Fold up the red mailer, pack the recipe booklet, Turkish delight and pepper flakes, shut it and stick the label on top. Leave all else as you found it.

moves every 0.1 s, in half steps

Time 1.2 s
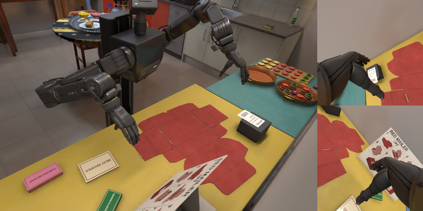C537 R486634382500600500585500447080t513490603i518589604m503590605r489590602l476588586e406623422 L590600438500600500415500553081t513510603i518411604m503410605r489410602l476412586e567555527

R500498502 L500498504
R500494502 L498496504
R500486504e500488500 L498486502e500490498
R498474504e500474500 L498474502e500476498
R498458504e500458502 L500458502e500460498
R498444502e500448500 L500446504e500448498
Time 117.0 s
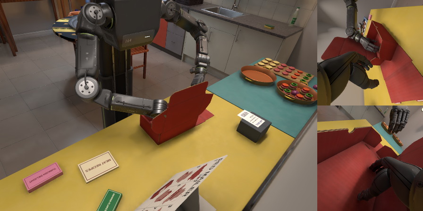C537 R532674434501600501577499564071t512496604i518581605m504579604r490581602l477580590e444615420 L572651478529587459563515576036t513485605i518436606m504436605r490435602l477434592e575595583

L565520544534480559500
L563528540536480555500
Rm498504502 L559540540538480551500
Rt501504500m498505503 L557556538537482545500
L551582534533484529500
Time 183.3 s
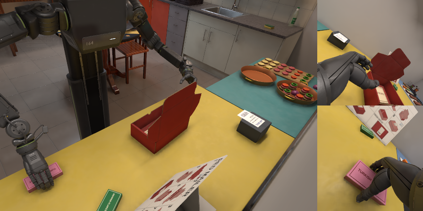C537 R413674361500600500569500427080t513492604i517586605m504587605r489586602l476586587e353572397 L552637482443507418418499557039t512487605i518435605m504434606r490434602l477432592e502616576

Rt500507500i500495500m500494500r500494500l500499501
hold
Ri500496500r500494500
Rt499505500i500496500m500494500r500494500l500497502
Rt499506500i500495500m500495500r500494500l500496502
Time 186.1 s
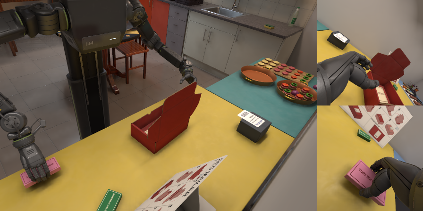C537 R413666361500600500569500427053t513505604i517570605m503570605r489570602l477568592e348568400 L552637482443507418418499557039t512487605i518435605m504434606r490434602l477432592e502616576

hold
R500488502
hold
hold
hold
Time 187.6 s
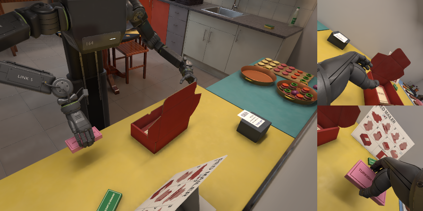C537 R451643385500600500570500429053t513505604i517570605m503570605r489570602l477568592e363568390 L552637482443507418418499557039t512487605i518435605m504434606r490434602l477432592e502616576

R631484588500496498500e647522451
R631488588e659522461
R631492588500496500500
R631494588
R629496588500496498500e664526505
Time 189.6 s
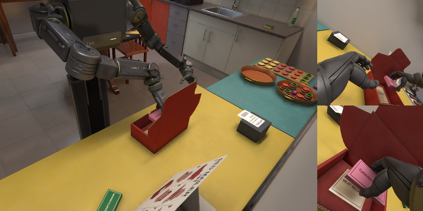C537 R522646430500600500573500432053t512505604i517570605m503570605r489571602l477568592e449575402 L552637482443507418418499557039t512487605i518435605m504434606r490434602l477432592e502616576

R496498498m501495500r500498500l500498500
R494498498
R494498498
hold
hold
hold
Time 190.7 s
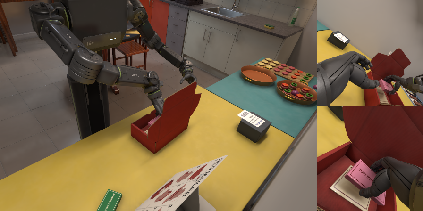C537 R523658430500600500573500432053t512505604i518570605m504570606r489570602l477566592e449580405 L552637482443507418418499557039t512487605i518435605m504434606r490434602l477432592e502616576

R498586500e503554526
R496570500
R496552502
R496530500
hold
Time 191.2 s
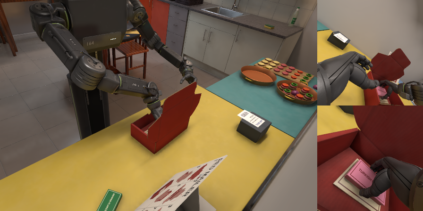C537 R522670430500600500574500432053t512505604i518570605m504570606r489570602l477566592e450589409 L552637482443507418418499557039t512487605i518435605m504434606r490434602l477432592e502616576

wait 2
Rt501514500m500495499
hold
R498500500t501511500i500494500m500496499r500499500
Rt500504500i500498500m500499500
Rt499500500i500501500m500501500r500501500l500501500
Rt499499500i500501500m500502500r500502500l500502500
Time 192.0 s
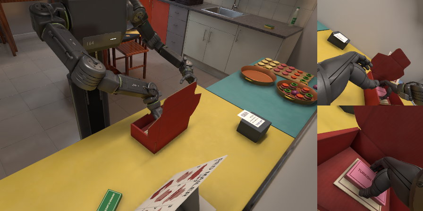C537 R522670430500600500574500432056t513503605i518572605m504572606r489572602l477568591e450589409 L552637482443507418418499557039t512487605i518435605m504434606r490434602l477432592e502616576

Rt500498500i500502500m500502500r500503500l500503500
Rt500498500i500502500m500503500r500503500
Rt500495500i500507500m500507500r500507500l500506500
Rt500493500i500510500m500510500r500510500l499515496
Rt500495500l500513497
hold
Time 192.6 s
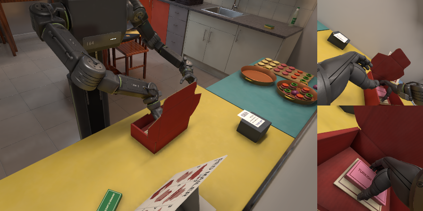C537 R522671430500600500574500432074t513496605i518582606m504582606r489582602l477583588e450589409 L552637482443507418418499557039t512487605i518435605m504434606r490434602l477432592e502616576

hold
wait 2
R498492500
R498484500
R498462500
R496438500
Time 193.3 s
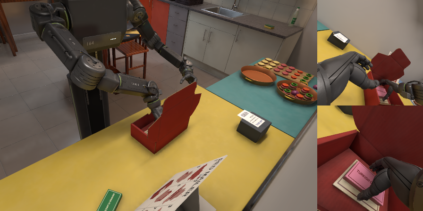C537 R523667430500600500574500432074t513496605i518582606m504583606r489583602l477583588e450588408 L552637482443507418418499557039t512487605i518435605m504434606r490434602l477432592e502616576

R496416500e499448476
R496402500e499438474
R490404500e497438474
R478412497e487444470
R441430480e458450451
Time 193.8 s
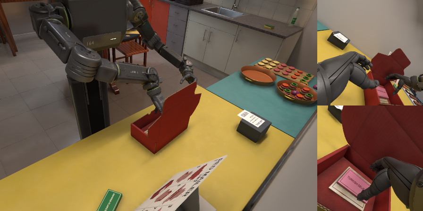C537 R521650430500600500574500432074t513496605i518582606m504583606r489583602l477583588e448577403 L552637482443507418418499557039t512487605i518435605m504434606r490434602l477432592e502616576

R405444459e430446434
R382458432500494500500e400444421
R375468410500488502500e377446420
R379478392500482502500e358448424
R386484381500478502500e350450437
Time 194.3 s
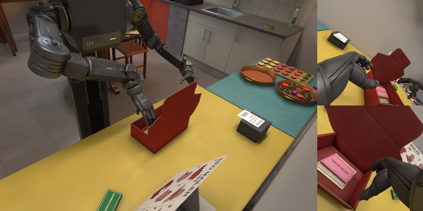C537 R499643415500600500578499437074t513496605i518582606m504583606r489583602l477583588e429567389 L552637482443507418418499557039t512487605i518435605m504434606r490434602l477432592e502616576

R394488373500474502500e346456451
R402492369502472500500e349458467
R410498363502472500500e351474479
R416500359500472500500e360492490
R424506354500474500500e380504498
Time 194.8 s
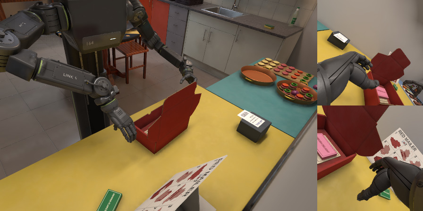C537 R481642388500600500588500453074t513496605i518582606m504583606r489583602l477583588e400560382 L552637482443507418418499557039t512487605i518435605m504434606r490434602l477432592e502616576

R431512352500474500500e410508503
R441518348500474500500e442512504
R453524345498474500500e472518503
R471530345498478498500e506532500
R491540344496482498500e532558501
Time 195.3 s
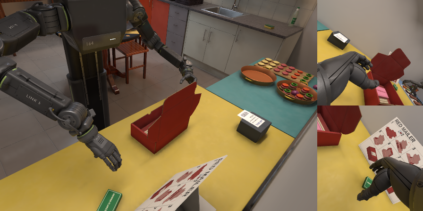C537 R471647359499600501595502469074t513496605i518582606m504583606r489583602l477583588e388563382 L552637482443507418418499557039t512487605i518435605m504434606r490434602l477432592e502616576

R517552351496488498500e566590504
R538562371e596604511
R535552415500496498500
R525534459
hold
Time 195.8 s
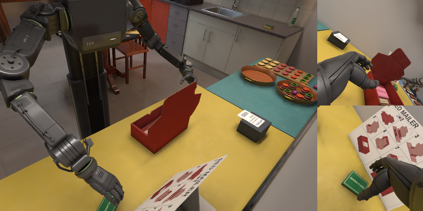C537 R477656338500600501596501473074t513496605i518582606m504583606r489583602l477583588e401578384 L552637482443507418418499557039t512487605i518435605m504434606r490434602l477432592e502616576

R502504502
hold
hold
R502532506
R502562508500502500500
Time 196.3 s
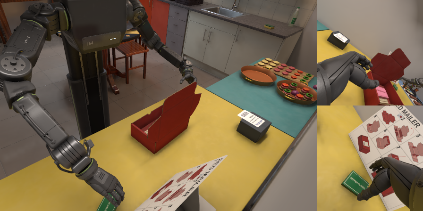C537 R477658338500600500596500473074t513496605i518582606m504583606r489583602l477583588e403580384 L552637482443507418418499557039t512487605i518435605m504434606r490434602l477432592e502616576

R502584508
R500584506
R498570504
R498552504
R498530502
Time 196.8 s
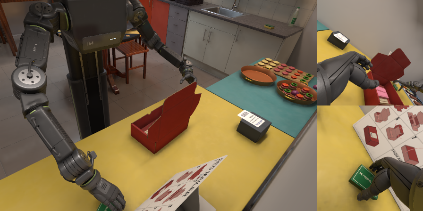C537 R477672339500600501596500472074t513496605i518582606m504583606r489583602l477583588e409591389 L552637482443507418418499557039t512487605i518435605m504434606r490434602l477432592e502616576

R498514502
hold
hold
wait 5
R498498504
hold
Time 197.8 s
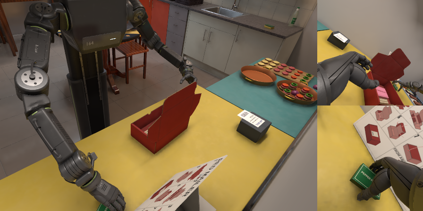C537 R477674339500600500596500472074t513496605i518582606m504583606r489583602l477583588e410593390 L552637482443507418418499557039t512487605i518435605m504434606r490434602l477432592e502616576

hold
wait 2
Rt500505500i500496500m500496500r500496500l500497501
hold
Ri500496500m500496500r500496500
Rt500504500i500496500m500496500r500495500l500498501
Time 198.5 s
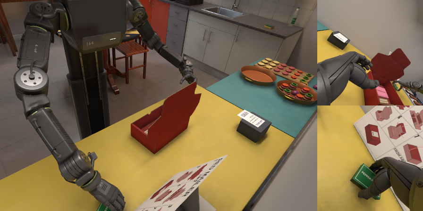C537 R477674339500600500596500472065t513500605i518578606m504579606r489579602l477580589e410593389 L552637482443507418418499557039t512487605i518435605m504434606r490434602l477432592e502616576

Rt500504500i500496500m500495500l500493503
Rt500504500i500496500r500495500l500488502
Rt500504500i500496500m500495500r500495500l500491502
Rt500504500i500496500m500495500r500495500l500495500
Rt500504500i500496500m500495500r500495500l500496500
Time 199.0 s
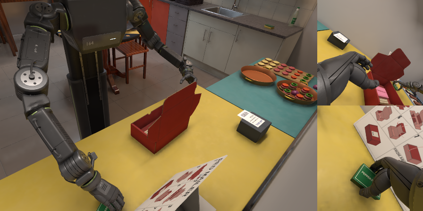C537 R477674339500600500596500472054t513506605i518572606m504572606r489571602l477570592e410593389 L552637482443507418418499557039t512487605i518435605m504434606r490434602l477432592e502616576

Rt500504500i500496500m500495500r500495500
Rt500499500i500496500m499500500r500495500l500496500
Rt500504500i500499500m500499499r500499500l500501500
Rt500511500i500498500m500499499l500501500
Rt500517499i500496500m500497499r500499500l500501500
Ri500495500r500499500
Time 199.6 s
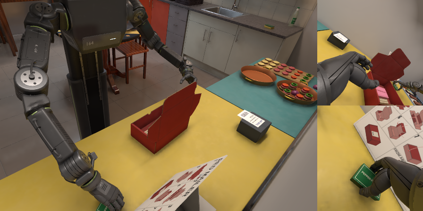C537 R477674339500600500596500472051t514507605i518571606m504570605r489570602l477568592e410593389 L552637482443507418418499557039t512487605i518435605m504434606r490434602l477432592e502616576

Ri500493500m500495500
Rt499514499
Ri500492499
hold
hold
R500488500
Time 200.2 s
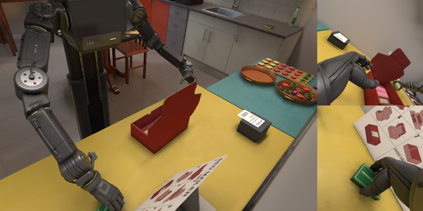C537 R477674339500600500596500472050t513507605i518570605m503570606r489570602l477568592e410593389 L552637482443507418418499557039t512487605i518435605m504434606r490434602l477432592e502616576

R500478500
R498462500
R498450502e477458481
R496438502e473448477
R498438504e475448481
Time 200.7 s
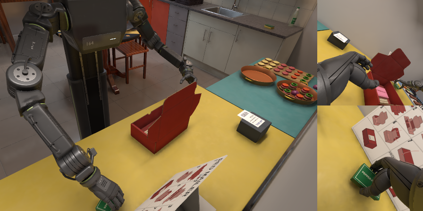C537 R477667339500600500596500472050t513507605i518570605m503570606r489570602l477568592e406587387 L552637482443507418418499557039t512487605i518435605m504434606r490434602l477432592e502616576

R496452504
hold
hold
hold
hold
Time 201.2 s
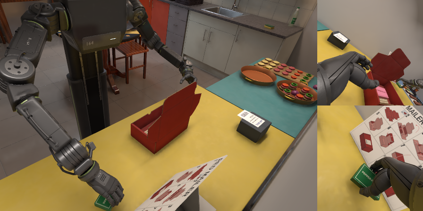C537 R477661339500600500596500472050t513507605i518570605m503570606r489570602l477568592e404582385 L552637482443507418418499557039t512487605i518435605m504434606r490434602l477432592e502616576

R479468535
R460442573498500500500t498514499i500493500m500495499
R455426613500504500500
R464428643502508500500e410414493
R487438660504514500500e426458502
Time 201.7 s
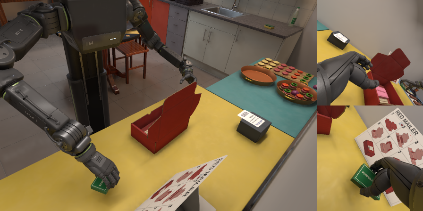C537 R472652352499600499596501470050t512507605i518570605m503570605r489570603l477568592e392568382 L551637482443507418418499557039t512487605i518435605m504434606r490434602l477432592e502616576

R511446664502520498500e448496506
R533452659500526498500
R549460655500528496500
R561468652500530496500
R569474650500530498500t501514499r501498499
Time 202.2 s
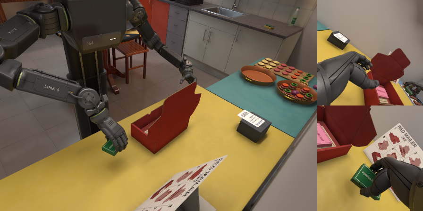C537 R476644380499600500591501458050t512507605i518570605m503570605r489570603l477568592e388570383 L552637482443507418418499557039t512487605i518435605m504434606r490434602l477432592e502616576

R579482648500530498500e616536502
R584488645500528498500e640528510
R592494639500526498500e661528525
R600500635500526498500e671520539
R608506627500524498500e686492556
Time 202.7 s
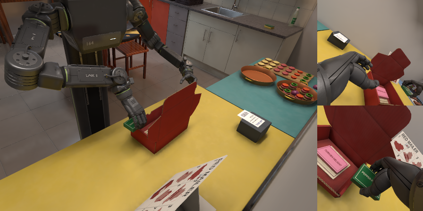C537 R495642411500600500580500439050t513507605i518570605m503570605r490570602l477568592e415576385 L552637482443507418418499557039t512487605i518435605m504434606r490434602l477432592e502616576

R618510616500520500500e692466576
R627516598e679462591
R629520580e645486594
R596516553500502498500e596502573
R555508528
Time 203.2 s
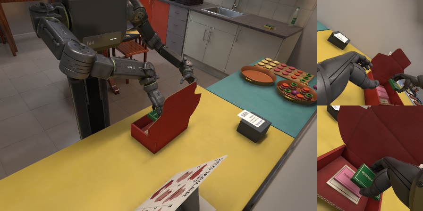C537 R519646430499600500574501432050t513507605i518570605m503570605r490570602l477568592e447573400 L552637482443507418418499557039t512487605i518435605m504434606r490434602l477432592e502616576

hold
hold
hold
hold
hold
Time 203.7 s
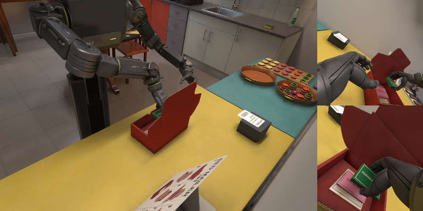C537 R522646431500600500574500432050t513507605i518570605m503570605r490570602l477568592e449573402 L552637482443507418418499557039t512487605i518435605m504434606r490434602l477432592e502616576

hold
hold
R496500498
hold
hold
hold
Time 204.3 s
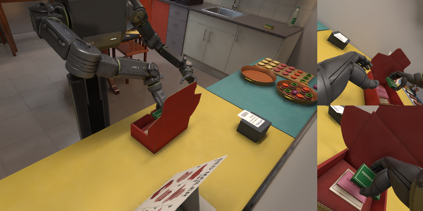C537 R522646431500600500574500433050t513507605i518570605m503570605r490570602l477568592e449573402 L552637482443507418418499557039t512487605i518435605m504434606r490434602l477432592e502616576

R500520498
R502542496
R502562496
R500570496
R498572500e509540522
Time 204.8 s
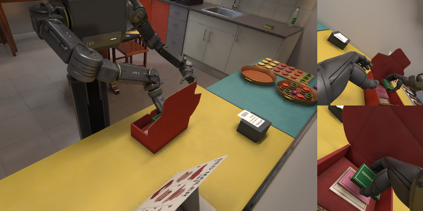C537 R523654430500600500574500433050t513507605i518570605m503570605r490570602l477568592e449579404 L552637482443507418418499557039t512487605i518435605m504434606r490434602l477432592e502616576

R496566500e509538522
R496554500
R496540500
R496524500
hold
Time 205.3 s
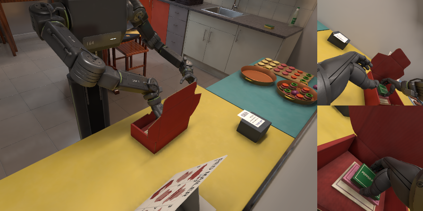C537 R523665430500600500574500433050t513507605i518570605m503570605r490570602l477568592e450585407 L552637482443507418418499557039t512487605i518435605m504434606r490434602l477432592e502616576

Rt501514499r499498500
R498500500
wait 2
Rt500511499i500495499m500496499r500499500
Rt500504500i500498500m500499500
Rt500499500i500501500m500501500r500501500l500501500
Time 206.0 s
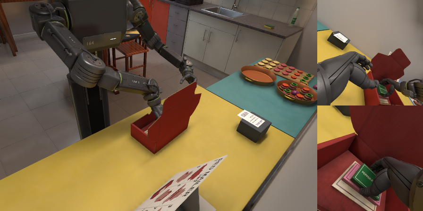C537 R523666430500600500574500433051t514506605i518570605m503570605r489569602l477568592e450585407 L552637482443507418418499557039t512487605i518435605m504434606r490434602l477432592e502616576

Rt500499500i500501500m500502500r500502500l500502500
Rt500498500i500502500m500502500r500503500l500503500
Rt500498500i500503500m500503500r500503500l500503500
Rt500494500i500506500m500507500r500507500l500507499
Rt499495500i500506500m500507500r500507500l500509498
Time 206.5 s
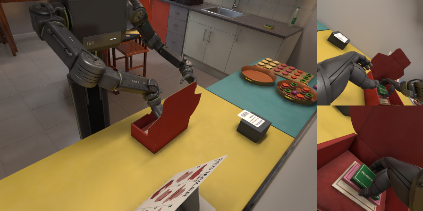C537 R523666430500600500574500433057t514504605i518573605m503573605r489573602l477571592e450585407 L552637482443507418418499557039t512487605i518435605m504434606r490434602l477432592e502616576

hold
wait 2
Rl499501500
hold
R498492500
R498484500
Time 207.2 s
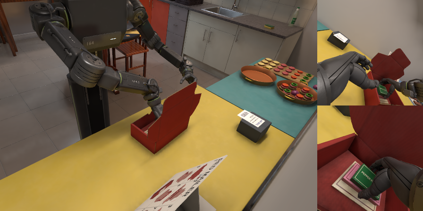C537 R523665430500600500574500433067t513499605i518579605m503579605r489579602l476580590e450585407 L552637482443507418418499557039t512487605i518435605m504434606r490434602l477432592e502616576

R498462500
R496440500
R490412500e497444476
R480394499502500500500
R450388490516496496500
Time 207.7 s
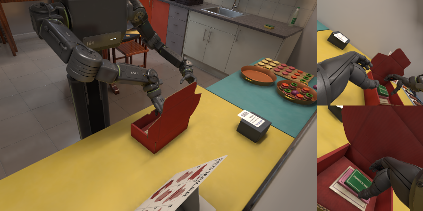C537 R522653430500600500574500432067t513499605i518579605m503579605r489579602l476580590e449577403 L552637482443507418418499557039t512487605i518435605m504434606r490434602l477432592e502616576

R419390478532492491500
R401394461546486485500e351438397
R400396447553484480500e323446403
R410400437557482474500e310456422
R422404430557484468500e314464446 L502496498
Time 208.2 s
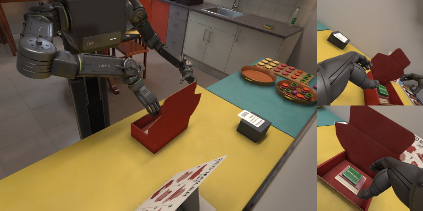C537 R504631422510594531580511441067t513499605i518579605m503579605r489579602l476580590e422566386 L552637482443507418418499557039t512487605i518435605m504434606r490434602l477432592e502616576

R434406424555486462500e321470465 L528488489
R442410422551488458500 L555478476
R451414417549494452500 L573470460
R463418415548500448500 L578466444
R479422411548506444500 L574466432
